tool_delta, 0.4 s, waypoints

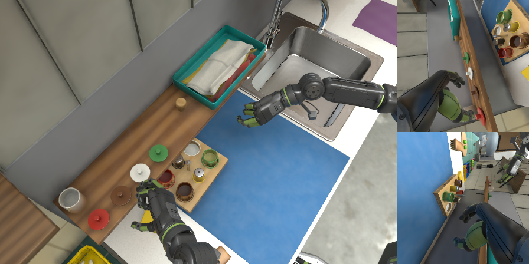R 161 862 541, -61 66 44, -58 0 -81, 43, tips 15 18 125, 24 75 125, 6 76 125, -10 40 66, -21 39 60. L -138 726 191, -80 59 15, -13 7 -99, 67, tips 15 -6 124, 24 -87 126, 6 -88 126, -10 -41 66, -21 -39 59. Base. Camera 1038, 0 88 48, 100 0 0

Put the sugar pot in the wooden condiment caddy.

R500500500500500500501t500500500i500500500m500500500r500500499l500500500 L423502624500500500501t500499500i500500500m500500500r500500500l499500499 B500500500
